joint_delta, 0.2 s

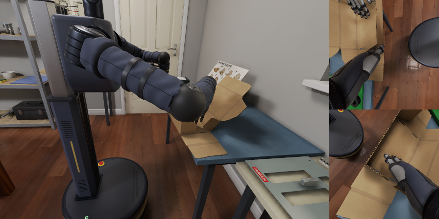R joints 69 36 -84 96 76 -79 -32, 489 -153 784, 2 -49 -87, -1 87 -49, 30, tips 56 104 74, 27 143 97, 4 154 101, -18 145 97, -40 123 85. L joints 58 56 -69 130 70 -90 17, 350 203 840, -30 41 -86, -52 69 51, 27, tips 55 -104 74, 26 -141 101, 5 -151 105, -18 -145 97, -40 -123 85. Torso joints 633. Base. Camera 209 -732 1182, 17 88 -44, 98 -16 6

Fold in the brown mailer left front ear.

R504480479479481474515485i499500500m496484515r500499500l500500500 L539415482421518442448502t499500500i500499498m499496495r500499500l500500500 B500500500
